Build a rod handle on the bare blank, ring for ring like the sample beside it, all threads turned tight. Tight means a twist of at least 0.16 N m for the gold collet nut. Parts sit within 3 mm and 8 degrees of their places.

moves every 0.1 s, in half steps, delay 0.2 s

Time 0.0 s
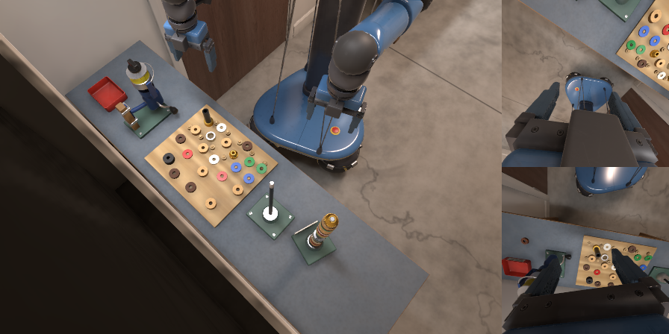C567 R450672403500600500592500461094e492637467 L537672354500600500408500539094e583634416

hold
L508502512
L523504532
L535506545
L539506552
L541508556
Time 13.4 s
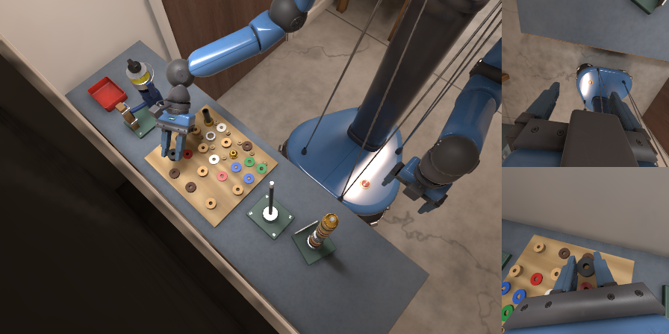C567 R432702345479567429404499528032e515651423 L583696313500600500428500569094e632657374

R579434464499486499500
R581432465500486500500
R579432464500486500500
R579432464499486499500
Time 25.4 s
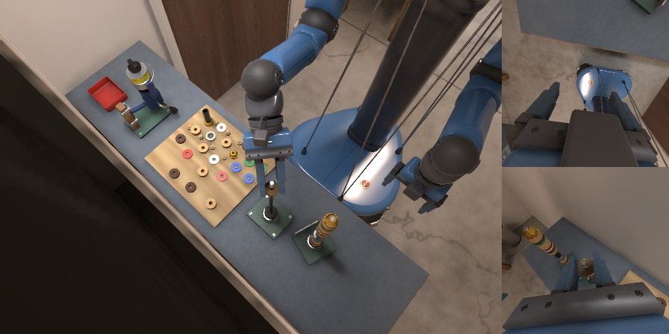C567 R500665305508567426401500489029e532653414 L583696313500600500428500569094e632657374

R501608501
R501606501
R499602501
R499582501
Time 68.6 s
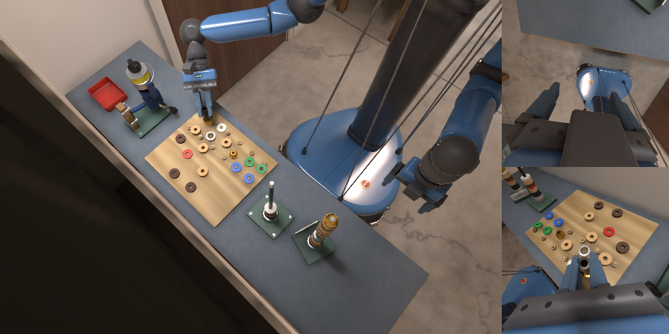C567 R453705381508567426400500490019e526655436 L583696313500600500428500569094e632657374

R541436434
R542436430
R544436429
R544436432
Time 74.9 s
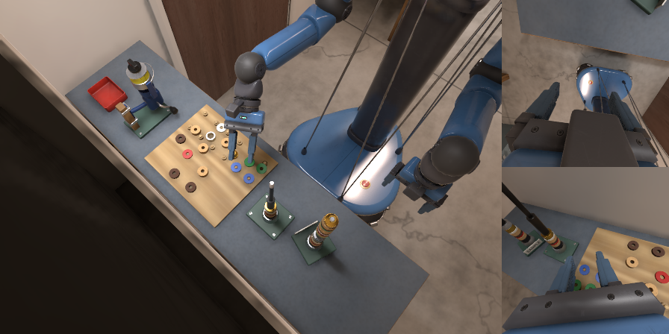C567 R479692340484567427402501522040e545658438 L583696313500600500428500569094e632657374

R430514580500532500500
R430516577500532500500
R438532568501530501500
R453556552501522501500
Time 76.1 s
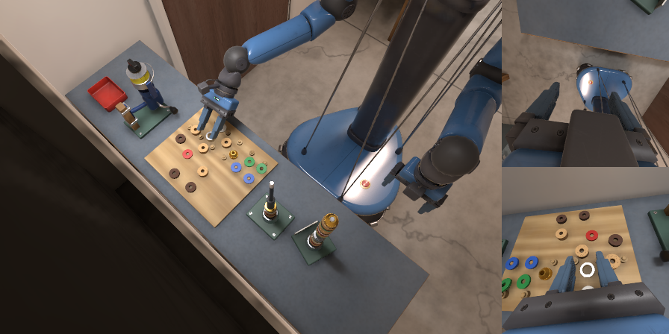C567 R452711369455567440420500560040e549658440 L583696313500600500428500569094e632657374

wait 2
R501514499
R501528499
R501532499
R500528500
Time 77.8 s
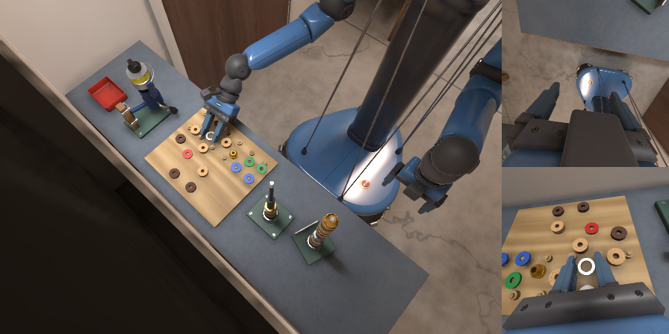C567 R453718369456567440420500560029e548658440 L583696313500600500428500569094e632657374

R500492500
R500482500500500500494
R503468494500498500500
R509452487500496500500
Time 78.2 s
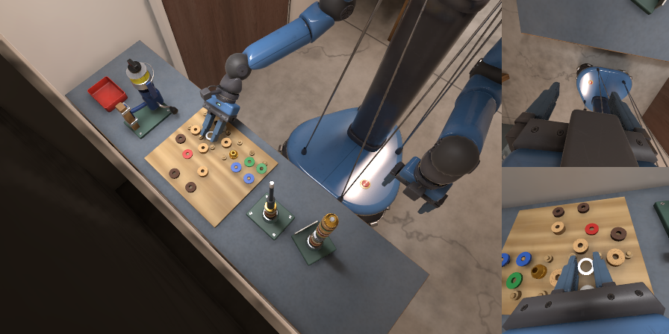C567 R453717369455567440420500560029e548658440 L583696313500600500428500569094e632657374

R521440471500490500500
R536434452499482499500
R545430439499476499500
R547428434500474500500
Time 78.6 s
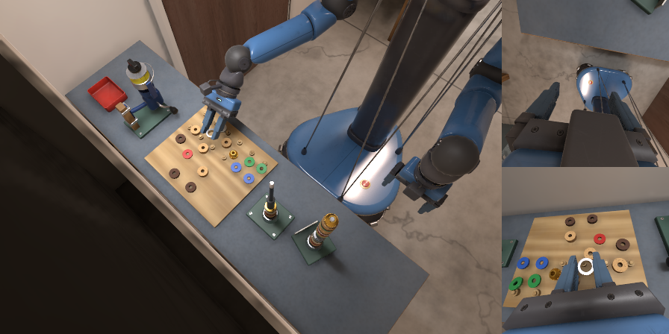C567 R456706364459567438417500555029e549658441 L583696313500600500428500569094e632657374

R547428434500476500500
R548430436499476499500
R547430437499474499500
R545428436500474500500
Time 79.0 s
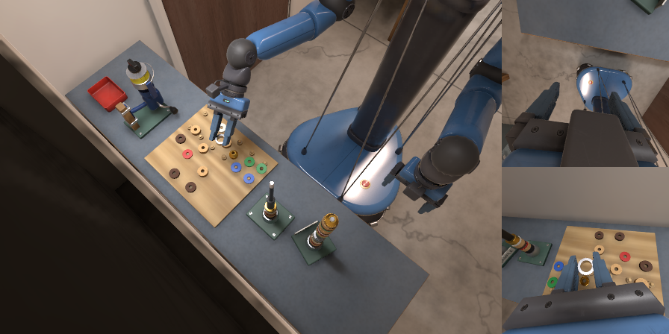C567 R467690350471567432408500539029e547658440 L583696313500600500428500569094e632657374

R545428436500476500500
R547430437499476499500
R550430437499476499500
R550428437500476500500
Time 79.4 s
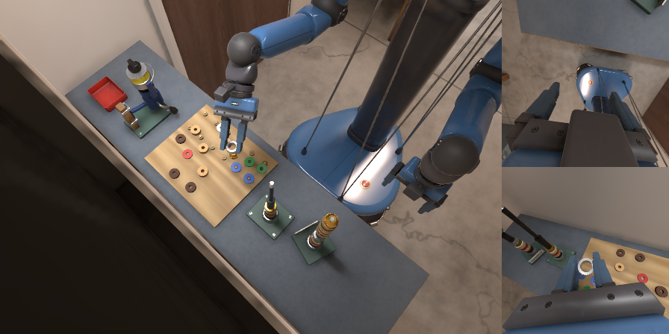C567 R477675336484567428402500521029e541657434 L583696313500600500428500569094e632657374

R547428437500476500500
R545428439500474500500
R550434437500476500500
R551444433499480499500
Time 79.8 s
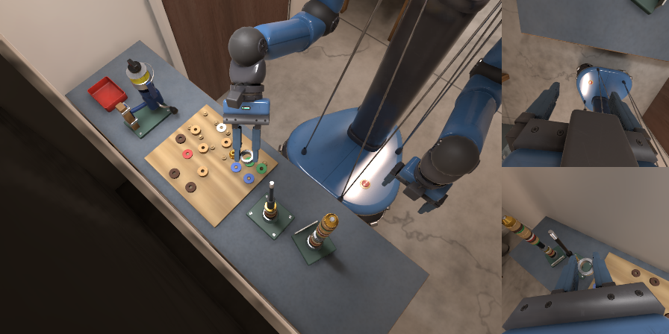C567 R488659322498567426400500503029e534656424 L583696313500600500428500569094e632657374

R547464437499486499500
R537490450
R523516469
R508536488
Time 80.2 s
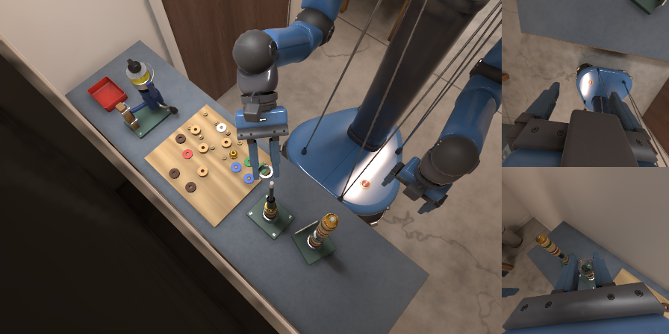C567 R498649308508567426401500490029e529652411 L583696313500600500428500569094e632657374

R501556499
R499574501
R499584501
R499586501
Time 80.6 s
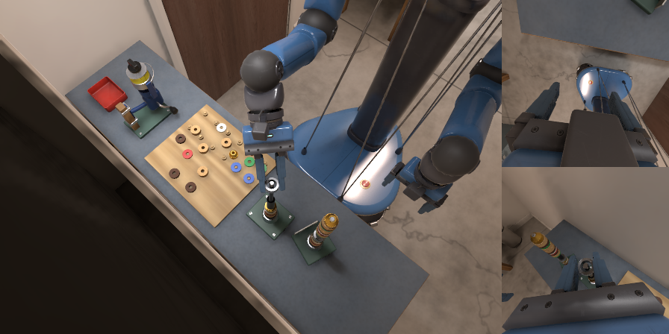C567 R500659305508567426401500490029e531652411 L583696313500600500428500569094e632657374

R501574501
R501554501
R501534501
hold
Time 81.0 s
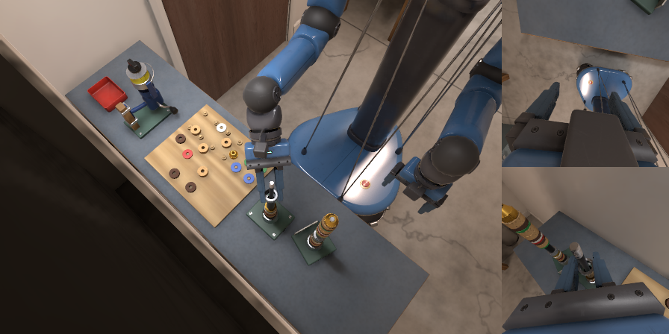C567 R500676305508567426401500490029e534654417 L583696313500600500428500569094e632657374

hold
hold
hold
hold
hold
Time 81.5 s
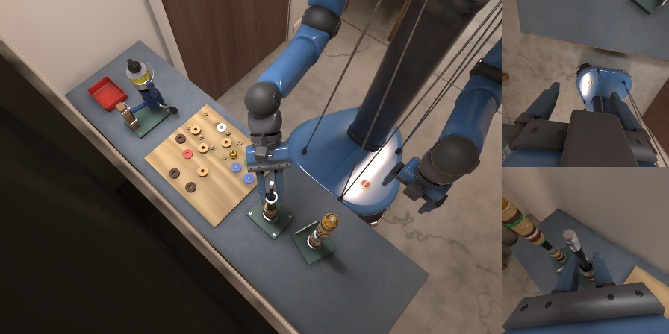C567 R500679305508567426400500490029e534654418 L583696313500600500428500569094e632657374

hold
R499502499
R497504500
R497504500
R500504500
R500504500
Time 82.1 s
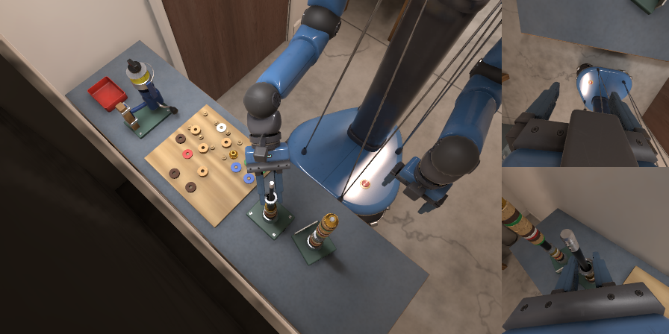C567 R500680305508567426400500490029e534654417 L583696313500600500428500569094e632657374

R501506501
hold
hold
hold
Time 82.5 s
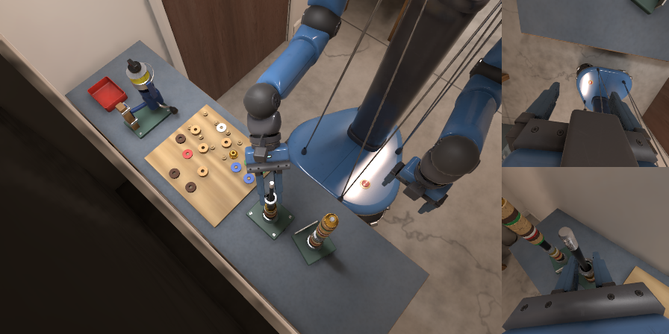C567 R500680305507566425400500490029e534654418 L583696314500600500428500569094e632657374

hold
hold
R501500501
R501496501
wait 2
R500500500
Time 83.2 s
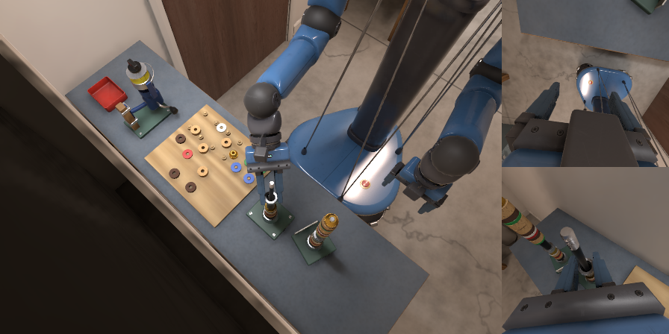C567 R500680305508567426400500490029e534654418 L583696313500600500428500569094e632657374

R500504500
R500506500
R500506500
hold
hold
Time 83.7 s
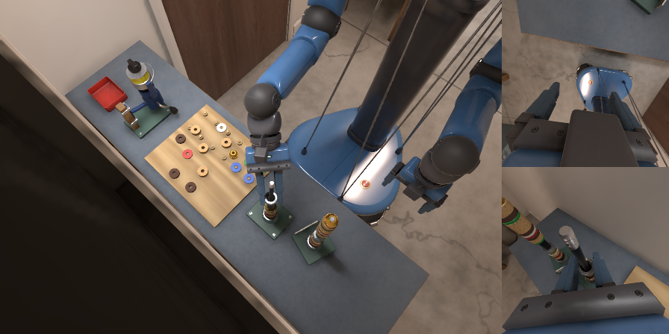C567 R500680305508567426400500490029e534654418 L583696313500600500428500569094e632657374

hold
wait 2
R500528500
R500558500
R501562501
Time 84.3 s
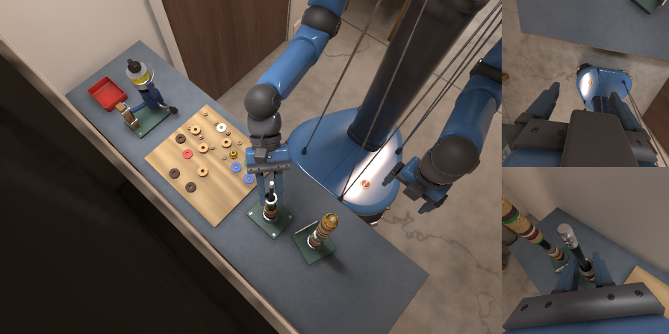C567 R500681305507567426400500490029e534654418 L583696313500600500428500569094e632657374

R500550503
R500528503
hold
R500500500
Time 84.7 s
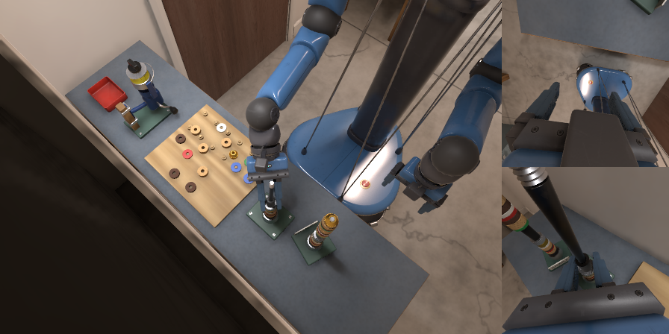C567 R500694305508567426401500490029e535655419 L583696313500600500428500569094e632657374

hold
hold
R500500500500500500513
hold
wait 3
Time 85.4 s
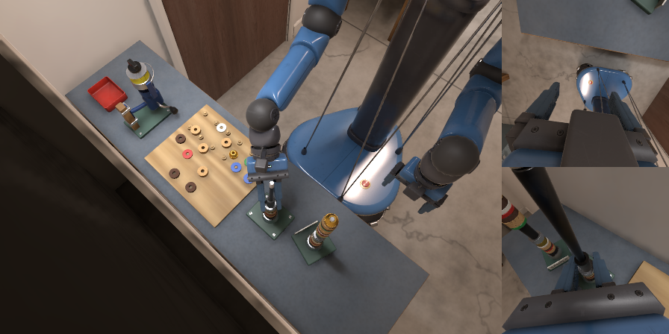C567 R500694305507567426400500490034e535655419 L583696313500600500428500569094e632657374

hold
R499498513
R497496536
R493502558503504500500
R488516576503514500500
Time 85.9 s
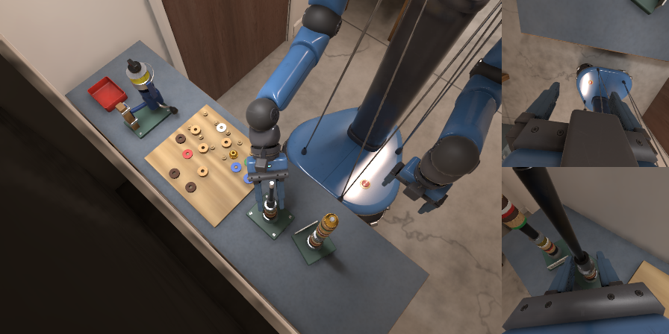C567 R500694306507567426400500490042e535655420 L583696313500600500428500569094e632657374

R485528584506522500500
R484538583508528500500
R482544579508530500500
R481548577508530500500
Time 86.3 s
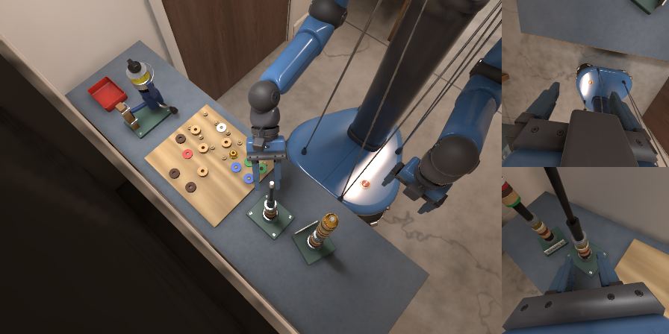C567 R497697322501569427400501500042e541657431 L583696313500600500428500569094e632657374

R486544563507526501500
R492540539504516501500
R497530519503508500500
R499514507
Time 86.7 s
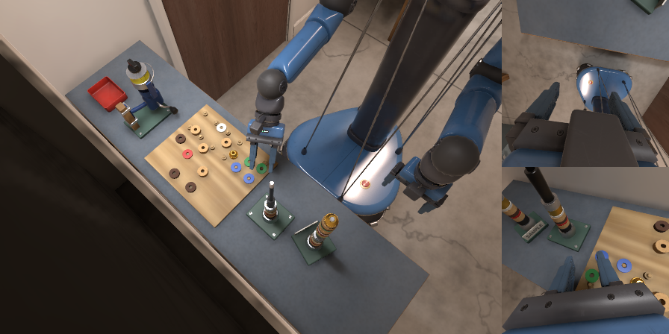C567 R494707338486573433402500521042e549658442 L583696313500600500428500569094e632657374

R499502501
hold
hold
hold
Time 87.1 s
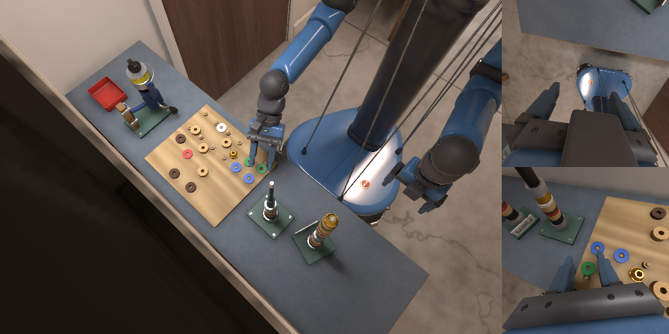C567 R493711341483574434403500525042e550658444 L583696313500600500428500569094e632657374

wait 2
R500514497
R501528496
R501532499
R500526500
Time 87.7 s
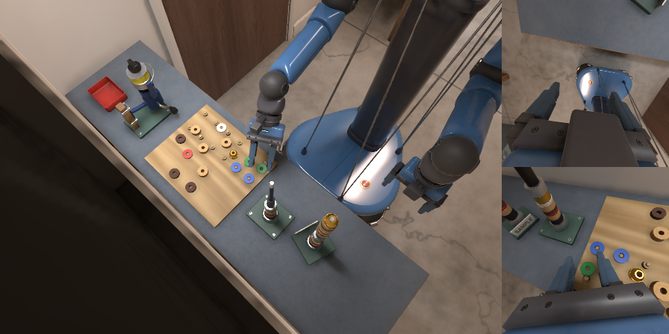C567 R493712341483574434403500525042e549658443 L583696313500600500428500569094e632657374

R500514500
hold
hold
hold
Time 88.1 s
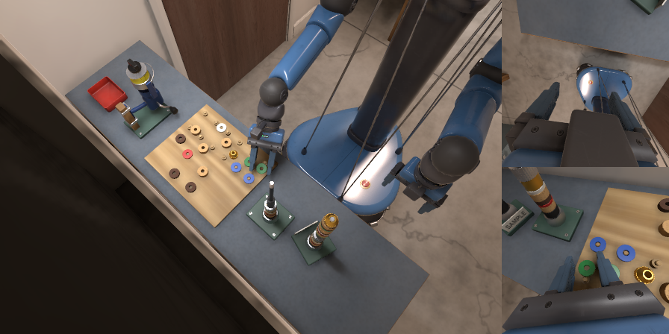C567 R493718340483574434403500525042e549658442 L583696313500600500428500569094e632657374

hold
R500500500500500500485
hold
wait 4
R500494500
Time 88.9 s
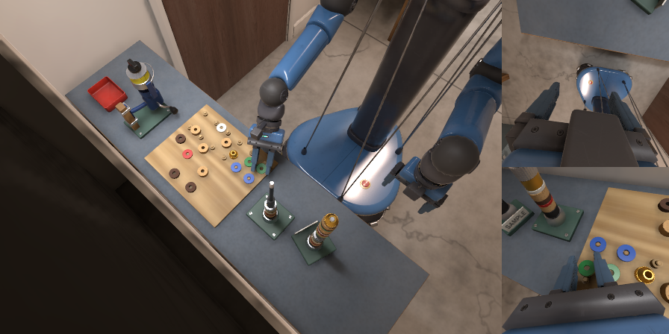C567 R493718340483574434403500525029e549658442 L583696313500600500428500569094e632657374

R500482500
R501466499
R503450494497498500500
R504434484493492502500
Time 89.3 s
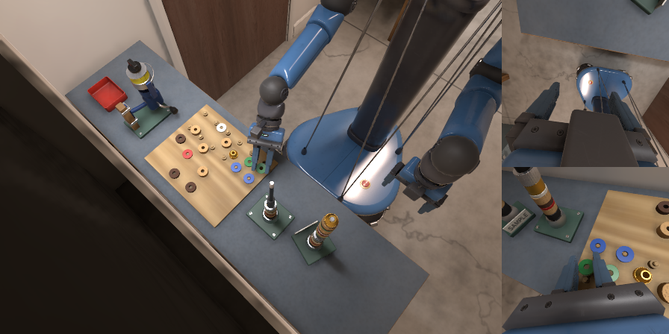C567 R493715340483574434403500525029e549658443 L583696313500600500428500569094e632657374

R506418470490488502500
R508408461487486502500
R508406459486484503500
R508406459486484503500
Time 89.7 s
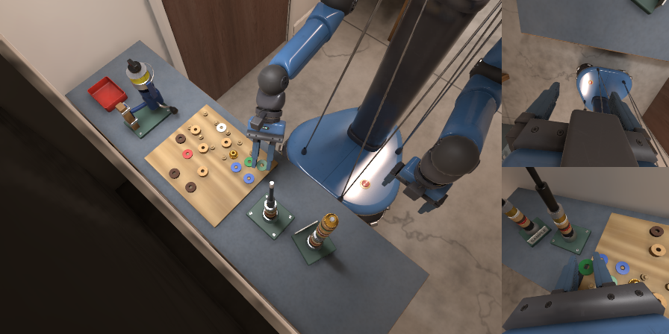C567 R494699335487570429402500519029e549658443 L583696314500600500428500569094e632657374

R508406461487486502500
R508404461486486503500
R508406461486484503500
R508406461486484503500
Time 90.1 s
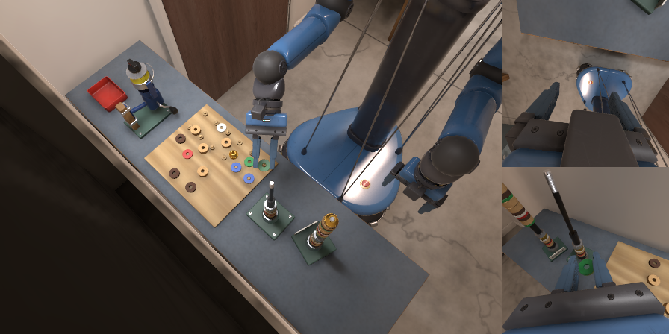C567 R496678327494562422400499507029e545658438 L583696313500600500428500569094e632657374

R507406460486484503500
R509412454487486502500
R512424446489488501500
R512450443492490500500
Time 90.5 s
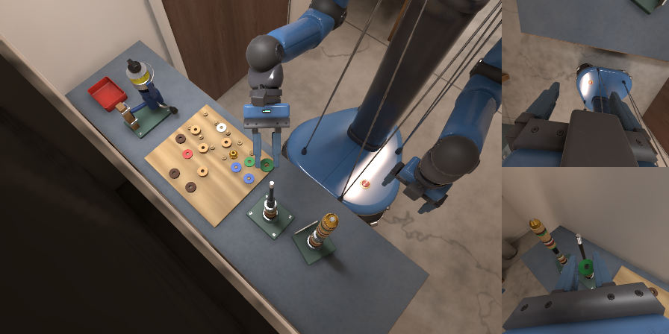C567 R498657318502553415400496496029e540657430 L583696313500600500428500569094e632657374

R509484449
R504504466499500501500
R502504486
hold
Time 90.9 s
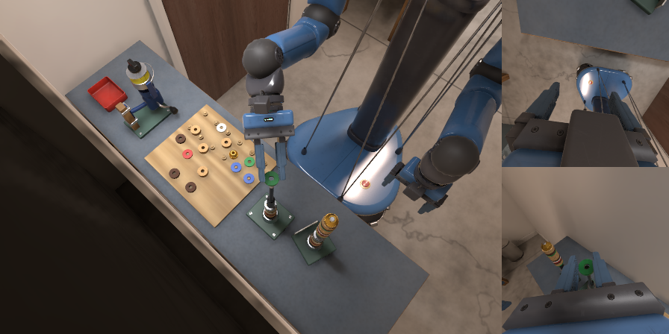C567 R500649306506549413401495490029e534655420 L583696313500600500428500569094e632657374

hold
hold
hold
hold
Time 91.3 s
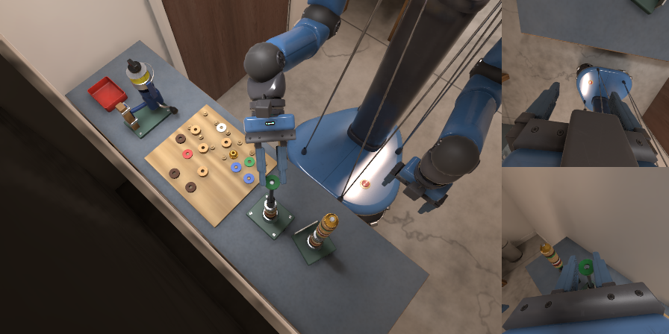C567 R500650305506549413401495491029e534655419 L583696314500600500428500569094e632657374

hold
R500500503504500496500
R500500503505498491500
R499500501505498491500
R499500501505500494500
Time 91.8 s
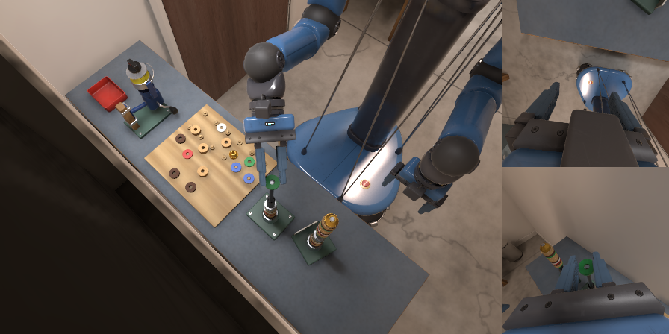C567 R500650306506550414401496491029e534654418 L583696313500600500428500569094e632657374

R500502500504500496500
R500508500
R500518500
R501532501
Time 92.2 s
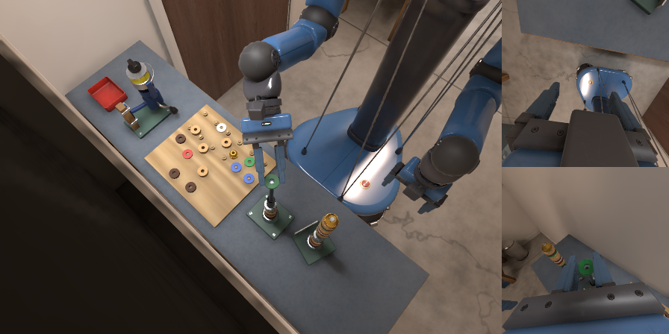C567 R500650306510553416401502490029e532654417 L583696313500600500428500569094e632657374

R501558501
R500578500
R500590500
R499592501
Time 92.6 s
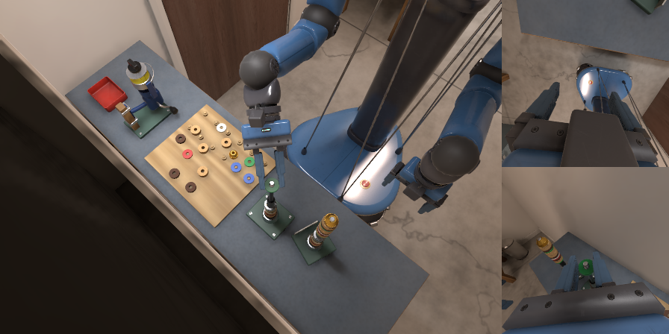C567 R500658306510553416401502490029e534655419 L583696313500600500428500569094e632657374

R499574501
R500550500
R500524500
hold
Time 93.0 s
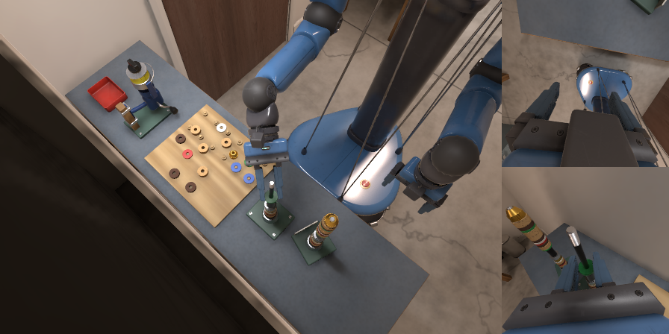C567 R500677306510553416401502489029e536656423 L583696313500600500428500569094e632657374

hold
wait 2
R501500501500500500513
hold
R500500500
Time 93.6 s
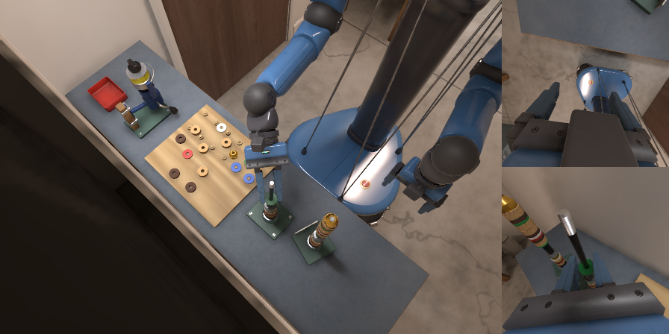C567 R500680306510553416401502490029e536656423 L583696313500600500428500569094e632657374

hold
hold
hold
R498498514
R493496543
